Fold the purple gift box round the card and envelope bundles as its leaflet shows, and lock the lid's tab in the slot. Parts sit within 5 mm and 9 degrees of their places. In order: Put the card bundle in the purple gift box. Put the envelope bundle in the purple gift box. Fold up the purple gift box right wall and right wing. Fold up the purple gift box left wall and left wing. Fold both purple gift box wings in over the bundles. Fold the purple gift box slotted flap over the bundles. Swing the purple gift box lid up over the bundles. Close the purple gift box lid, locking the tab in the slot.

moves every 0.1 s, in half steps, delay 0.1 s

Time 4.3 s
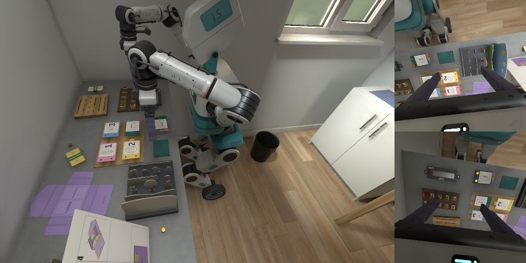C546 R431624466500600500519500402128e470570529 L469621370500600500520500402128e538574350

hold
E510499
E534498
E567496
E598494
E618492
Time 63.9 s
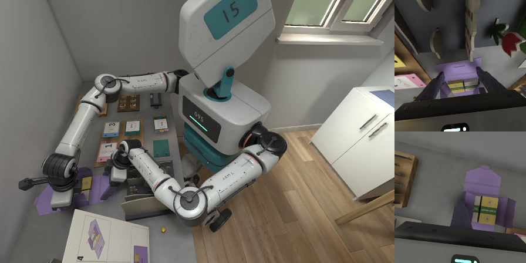C546 R397679315475597493472500596000e427597391 L418684339448584486526500403100e506620297

R486458504503500497540
R477470514506502495540
R466486523509502492540
R462496531509500490540
R464508529512500493540
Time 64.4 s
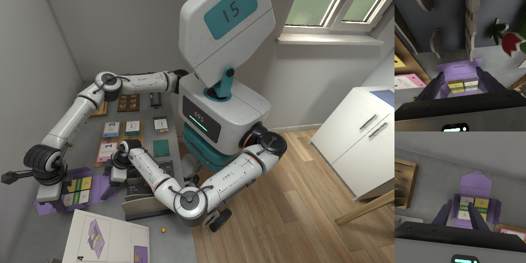C546 R392670317478598497473497596060e428595390 L418684339448584486526500403100e506620297

R468514524514500496540
R479520515515500498528
R490520507514500502500
R496514501510500503500
R495506503
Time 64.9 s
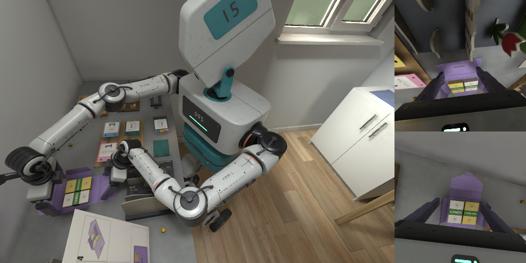C546 R386673323482598509472486595128e433602383 L418684339448584486526500403100e506620297

R490504520
R484502539
R481502551
R483504549498500499500e464474558
R489510530490500497500e470478558
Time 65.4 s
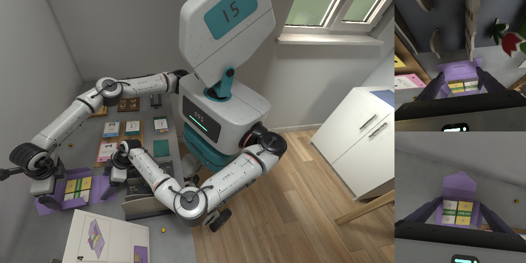C546 R383673330481598511473484595128e427599391 L418684339448584486526500403100e506620297

R496514513483500493500
R497514503481500492500
R499512496483500493500
R503508482
R506506473
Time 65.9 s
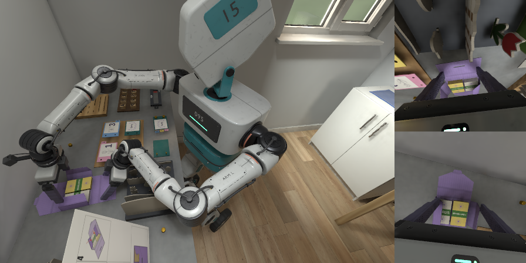C546 R382675334485599497472498596128e420596405 L418684339448584486526500403100e506620297

R507504471500500500500
R504504478
R501504488
hold
hold
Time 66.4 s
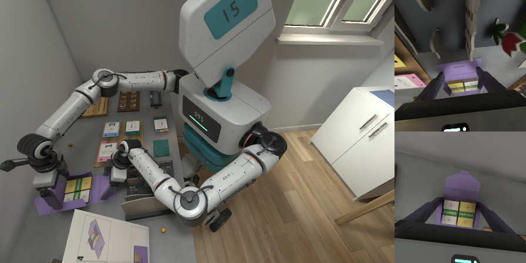C546 R384675329485599496472500596128e422597400 L418684339448584486526500403100e506620297

R498504499500500500490
R496504499500500500490
R496504499500500500490
hold
hold
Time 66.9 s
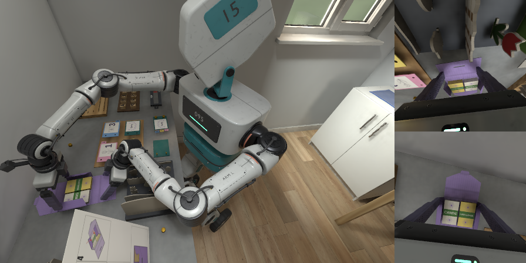C546 R384676329485599496472500596128e422597400 L418684339448584486526500403100e506620297

hold
hold
R498504501501500498490
R498504501501500498490
R498504499500500500478
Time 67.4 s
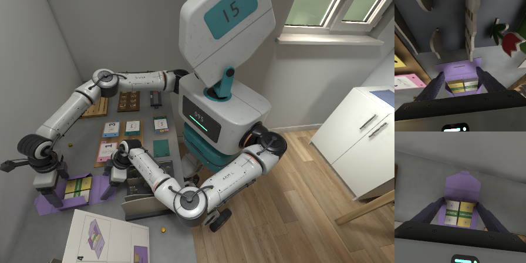C546 R384676329485599496472500596108e422597400 L418684339448584486526500403100e506620297

hold
hold
hold
hold
hold
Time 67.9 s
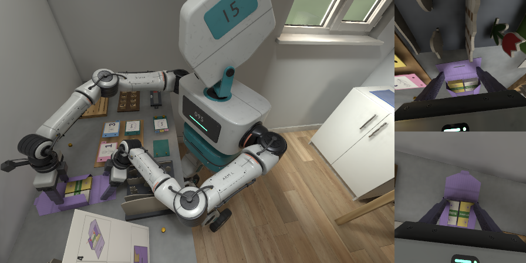C546 R384676329485599496472500596086e422597400 L418684339448584486526500403100e506620297

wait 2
R494506498
R490510497500500500496
R490516497
R490516497
R492512498
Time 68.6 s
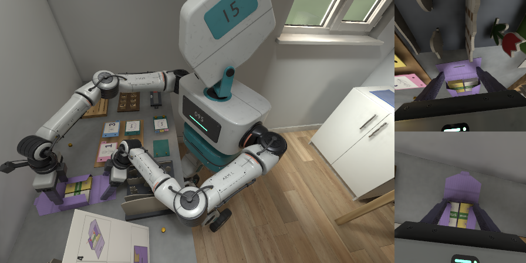C546 R383677328485599496472500596082e422598399 L418684339448584486526500403100e506620297

hold
hold
hold
hold
R496504501500500500504 L504512501502500492500
L508500502503500488460
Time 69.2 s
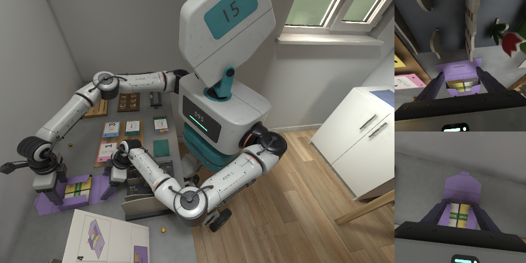C546 R383678328485599496472500596082e422599399 L418684339448584486526500403100e506620297

L517494505506498479460
L527488508510498467460
L536494511512500458460
L542504512513500450464
L542510512513498450500
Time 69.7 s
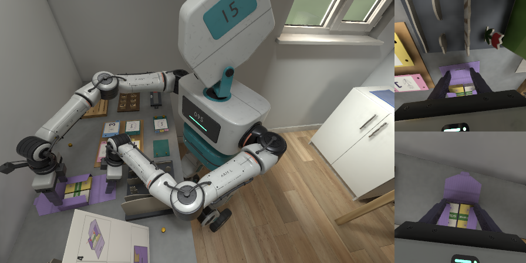C546 R382678328485599496472500596086e422599399 L424683340470595492527500404060e504617300

L536512513513498456500
L525514507510500467500
L512514503506500479500
L502510501
L495506496499500498500
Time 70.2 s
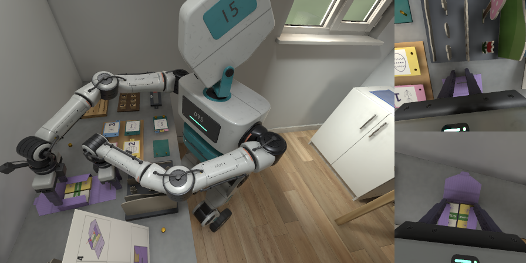C546 R382678328485599496472500596086e422599399 L432686343506600502527500404030e497618313

L491504495
L489504495
L490498497
L492492498
L501492498
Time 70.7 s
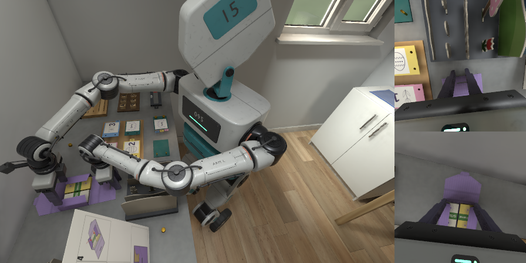C546 R382678328485599496472500596086e422599399 L431686343508600502527500404030e496618316

L506498500
L504506501
L498512499
L492508498
L488502497
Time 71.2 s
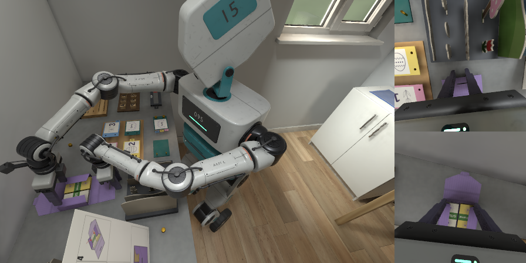C546 R382678328485599496472500596086e422599399 L431686343507600501527500404030e497618314

R502504501 L487492496498500508500
L487480496495500515500e511484470
R504504501501500498500 L489470495
L487468494498500506500
L485468495497500510500
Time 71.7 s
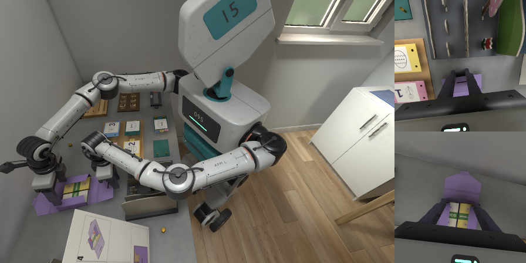C546 R382678328485599496472500596086e422599399 L429682342501600500527500404030e497616312

L481466494497500518500
L475466493495500524500
L473468492493500523500
L481478494495500515500
hold
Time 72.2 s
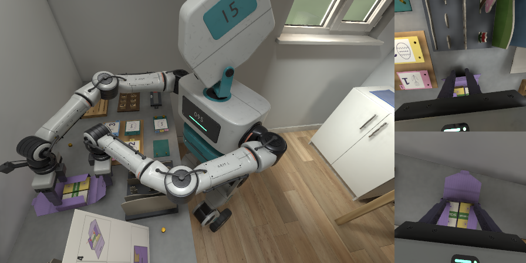C546 R382678328485599496472500596086e422599399 L424673341486599496527500404030e499611307

hold
hold
L481492492495500515500
L460482486492500529500
L450486485490500533500
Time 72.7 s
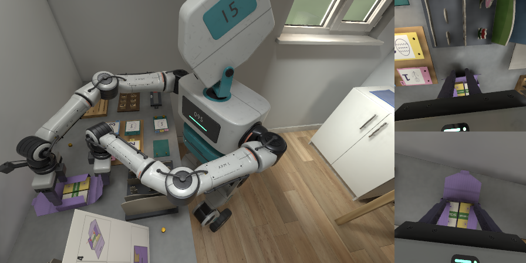C546 R382678328485599496472500596086e422599399 L422671340479598494528500404030e500611305

L448494487491500531530e508496488
L448500485492500527500
L448500485493500523540
L453504488497500518500
L459506490498500514540
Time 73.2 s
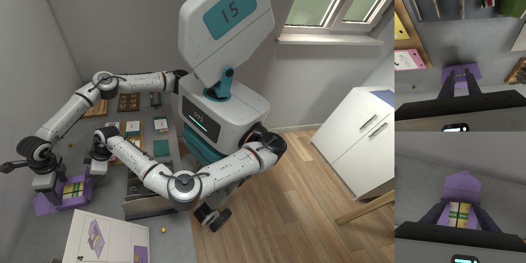C546 R382678328485599496472500596086e422599399 L408670336454588486528499404030e501611303

L464512489497500510532
L467520490498500508500
L473524492498500508500
L479524494498500506500
L487518496
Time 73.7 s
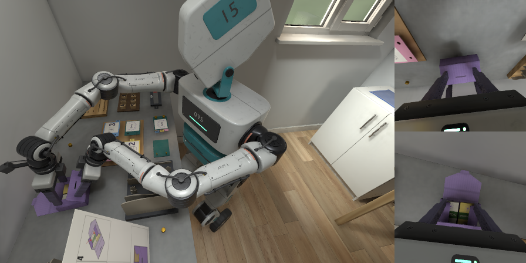C546 R382678328485599496472500596086e422599399 L398673333446583484528500404076e500615307

L494512498
L494514498
L494520498
L496518499
hold
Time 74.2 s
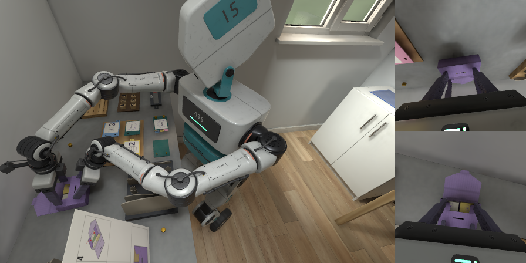C546 R382678329485599496472500596086e422599399 L397676333445582484528500404076e499617308

hold
hold
hold
R496496499
R490490497500500500520
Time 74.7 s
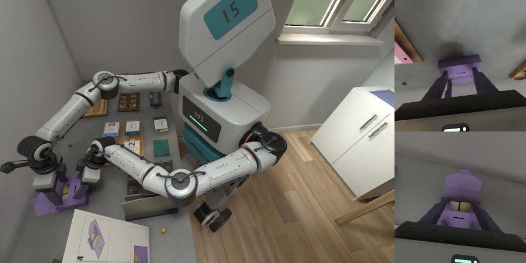C546 R382678329485599496472500596086e422599399 L397676333445582484528500404076e499617308

R471488492499500502500
R458496488499500502500
R467512490
R485524495
R492530498499500502500
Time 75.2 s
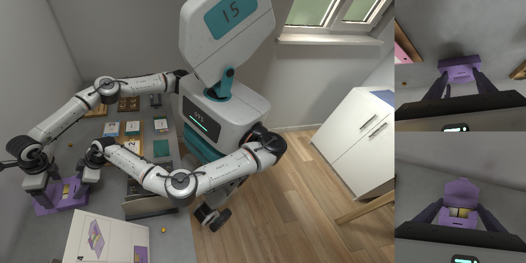C546 R376677327484599496472500596106e425602394 L396676333445582484528500404076e499617308

R496534499 L498514499
R498528499 L498512499
R502518501 L498510499
R510510503 L502510501
R517504505 L510510503
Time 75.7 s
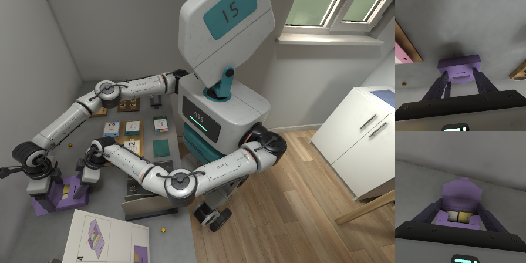C546 R376684327484599495472500596106e424605394 L396676333445582484528500404076e499617308

R529502508 L523510507e509494482
R538502511 L533510508
R547500512 L541510510
R554500514 L547510512
R558500515 L552510513
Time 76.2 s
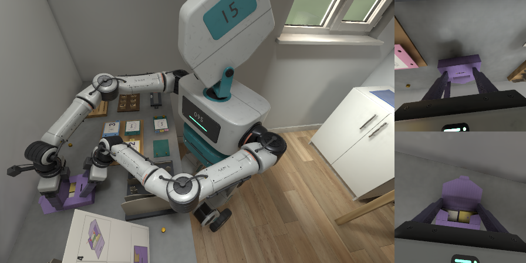C546 R383684329483598495473500596106e421601401 L403676335445582484528500404076e502615303

R560500516 L552510513
R558500515 L550510513
R554500514e498478514 L549510512
R550500513 L545510511
R544500513 L539510509
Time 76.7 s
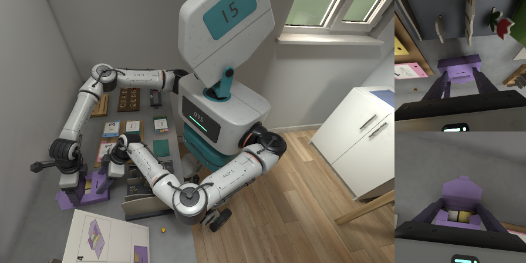C546 R397684333482598495473500596106e419595407 L417676339444581484528500404076e506615296

R533500508 L527510506
R522500504 L516510501
L508514500
L504518499
R501498498
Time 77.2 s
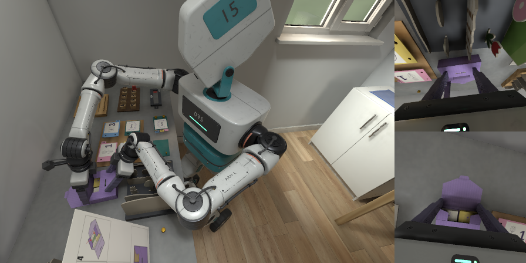C546 R403684335483598495473500596106e419593409 L423676341444581484528500404076e508615294

R497496497
hold
R496500499
hold
hold
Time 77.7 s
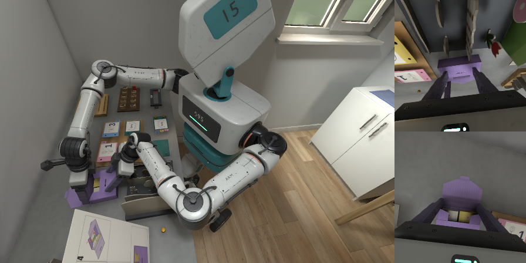C546 R403683335484599495472500596106e419593409 L423676341444581483528500404076e508616294

hold
hold
R500500500
hold
R498500499
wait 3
R476496495501500498460
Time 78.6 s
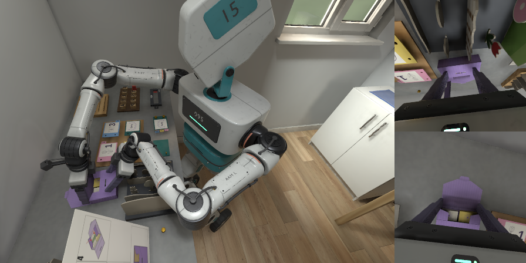C546 R403683335484599495472500596106e419593409 L423676341444581483528500404076e508616294

R453492488501500496460
R442494485502500494460
R439498482502500494500
R433502480501500496500
R435506481501500496460
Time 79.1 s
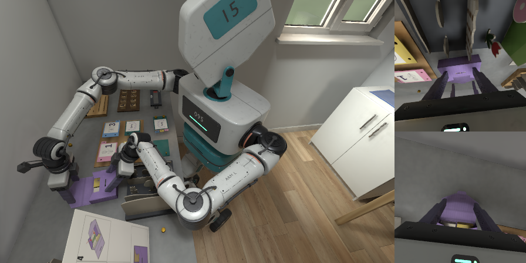C546 R389681331488599497472500596075e420597404 L423676341444581483528500404076e508616294

R444514484501500498460
R456522487500500500460
R471524492500500500460
R485520495500500500460
R494512498499500502473
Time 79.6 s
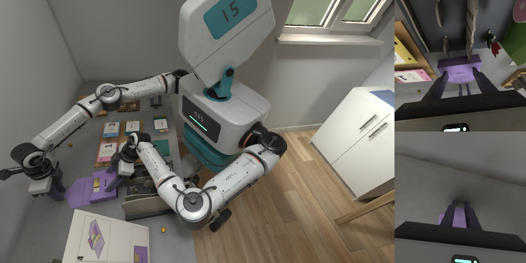C546 R378686328491600497472500596026e425607392 L423676341444581483528500404076e508616294

R500506500
R504506501
R508506502
hold
R503504503
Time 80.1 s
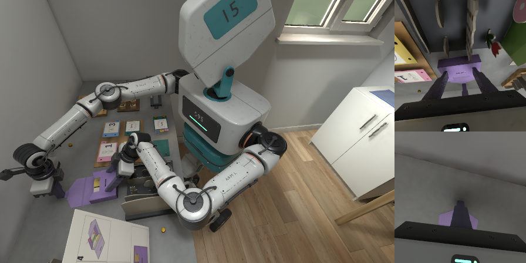C546 R379686328489599497472500596000e425607393 L423676341444581484528500404076e508616294

R503500503
R501494502
R496494501
R492500498
R492508498
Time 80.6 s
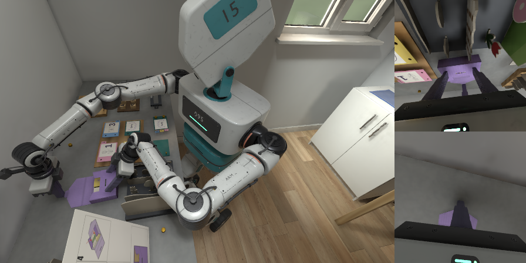C546 R378685328490599497472500596000e425607393 L423676341444581484528500404076e508616294

R496510499
R504508501
R508504502
R508500502
R504494501
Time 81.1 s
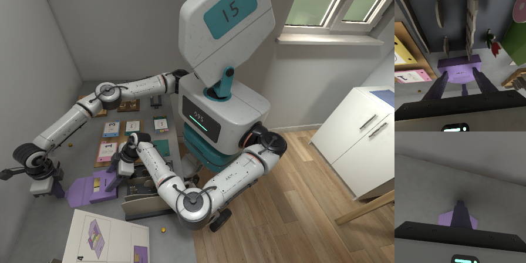C546 R379686328490599497472500596000e425607393 L423676341444581484528500404076e508616294

R504490501
R506488502
R508490502
R510494503
R513500504
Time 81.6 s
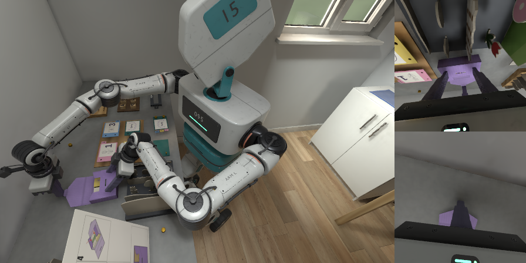C546 R379683328489599497472500596000e424605395 L423676341444581484528500404076e508616294

R517504505
R524510505
R524512505
R510506503
R502502501501500498538
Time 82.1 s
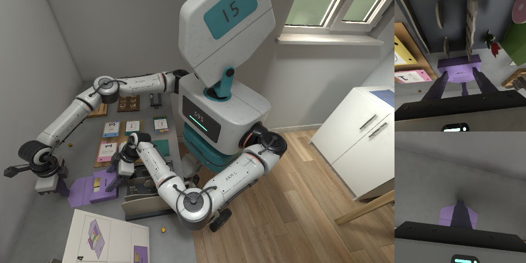C546 R383684329490599497472500596000e422603398 L424676341444581484527500404076e508616294

R494496498
R488492497
R483494495
R479502494
R483512495
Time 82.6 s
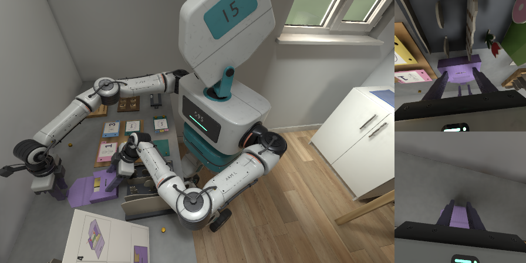C546 R381682329490599497472500596038e423604396 L424676341444581484527500404076e508616294

R492518498
R498518499
R500516500
R500512500
R500506500
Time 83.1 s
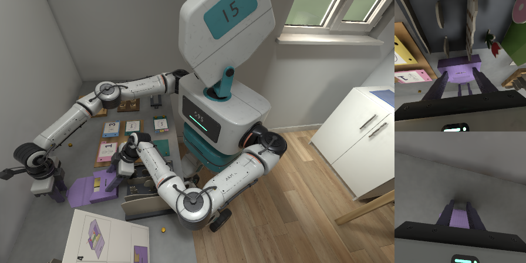C546 R380686329490599497472500596038e424607394 L423676341444581484527500404076e508616294

hold
hold
R504506501
R510506503
R513506504
R513506504
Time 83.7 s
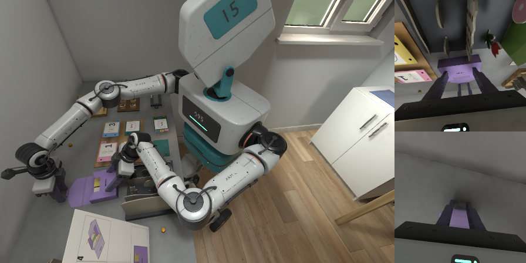C546 R380686329490599497472500596038e423606395 L423676341444581484527500404076e508616294

hold
R506504502
R506500502
R504494501
R498494499
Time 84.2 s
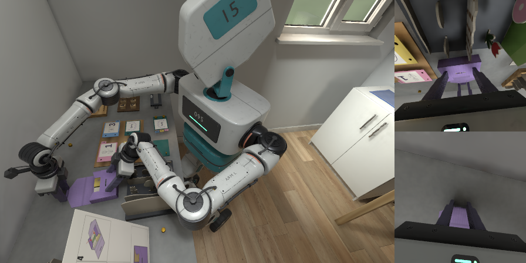C546 R382686329489599497472500596038e423605397 L423676341444581484527500404076e508616294

R492500498
R492508498501500498500
R497514497
R504510499
R508504500
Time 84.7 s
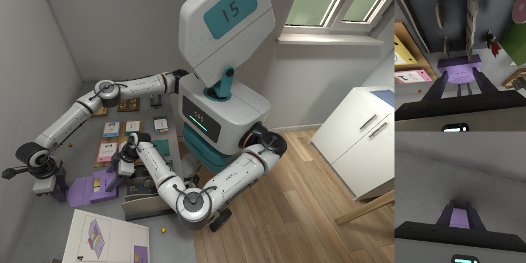C546 R381686329491600497472500596038e424606395 L423676341444581484527500404076e508616294

R508502502
R506498502
R506490502
R506482502
R510476501
